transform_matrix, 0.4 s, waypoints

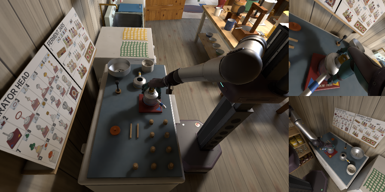R 485 -8 107, 13 -3 -99, 93 -35 13, 93, tips 14 -9 124, 23 99 126, 6 98 126, -10 43 56, -22 42 51. Base. Camera 562 585 801, -4 -64 -77, -100 1 4
matrix: 0.352 0.927 0.132 0.485 0.936 -0.351 -0.031 -0.008 0.018 0.134 -0.991 0.107; gripper: 0.093; thumb: 0.014 -0.009 0.124; index: 0.023 0.099 0.126; middle: 0.006 0.098 0.126; ring: -0.010 0.043 0.056; little: -0.022 0.042 0.051
base: 0.000 0.000 0.000

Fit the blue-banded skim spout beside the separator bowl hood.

matrix: 0.352 0.927 0.130 0.486 0.936 -0.351 -0.030 -0.008 0.018 0.132 -0.991 0.122; gripper: 0.096; thumb: 0.014 -0.013 0.123; index: 0.023 0.105 0.125; middle: 0.006 0.106 0.126; ring: -0.010 0.042 0.061; little: -0.021 0.040 0.055
